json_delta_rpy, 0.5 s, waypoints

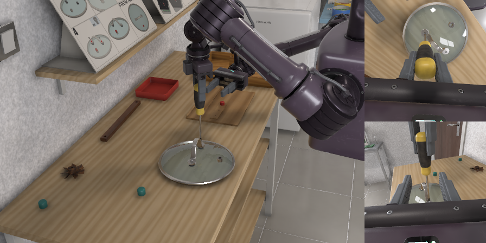R 483 -101 193, 8 99 -6, 100 -8 0, 46. L 491 -5 222, 0 0 -100, -73 68 0, 28. Base. Camera -89 1085 830, 44 -75 -49, -87 -49 -4

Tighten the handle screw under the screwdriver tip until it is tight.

{"right": {"position": {"x": -0.1, "y": -0.2, "z": 0.4}}, "left": {"position": {"x": 0.4, "y": -1.0, "z": 0.2}, "rotation": {"roll": 0.1, "pitch": 0.0, "yaw": 63.4}, "grip": 0.00}, "base": {"forward": 0.1, "left": 0.0, "turn_left": 0.0}}
